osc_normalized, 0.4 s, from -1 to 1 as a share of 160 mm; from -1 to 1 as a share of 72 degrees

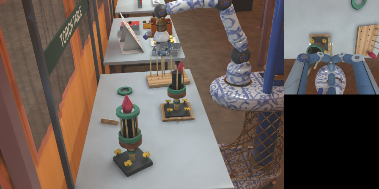R 514 28 325, 1 -2 -100, -50 -86 1, 3, tips 0 -11 132, 7 4 132, -8 4 131. Base. Camera 618 1648 985, 1 -87 -49, -100 2 -6

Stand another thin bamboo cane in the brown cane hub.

[-0.113, 0.472, 0.156, 0.002, -0.002, -0.063, 1.00, 0.000, 0.000, 0.000, 0.000, 0.000, 0.000, 0.000, 0.000, 0.000, 0.000, 0.000, 0.000]
